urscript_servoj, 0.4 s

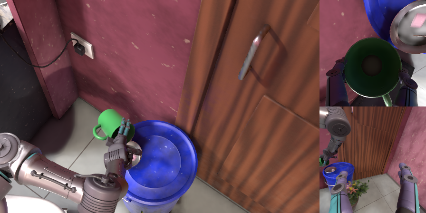R joints 131 37 29 140 -55 47 49, 304 -15 745, 49 87 -7, 85 -45 27, 83, tips 0 -50 96, 8 49 97, -8 49 97. L joints 99 6 -40 114 -54 -6 135, 130 457 527, -42 58 -70, 3 -76 -65, 77, tips 0 44 97, 8 -45 97, -8 -43 97. Torso joints 19. Camera 460 81 1883, -19 35 -92, 82 57 5
servoj([2.2879, 0.6398, 0.4980, 2.4520, -0.9676, 0.8227, 0.8526]) # right
rq_move(0) # right
set_thumb([0.000, -0.050, 0.096]) # right
set_index([0.008, 0.049, 0.097]) # right
set_middle([-0.008, 0.049, 0.097]) # right
servoj([1.7322, 0.1129, -0.7052, 1.9881, -0.9377, -0.1033, 2.3632]) # left
rq_move(19) # left
set_thumb([0.000, 0.044, 0.097]) # left
set_index([0.008, -0.045, 0.097]) # left
set_middle([-0.008, -0.043, 0.097]) # left
set_torso([0.019])

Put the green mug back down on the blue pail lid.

servoj([1.9151, 0.1818, -0.7826, 2.0564, -0.9354, 0.1155, 2.3393]) # left
rq_move(64) # left
set_thumb([0.000, 0.029, 0.100]) # left
set_index([0.008, -0.027, 0.100]) # left
set_middle([-0.008, -0.029, 0.099]) # left
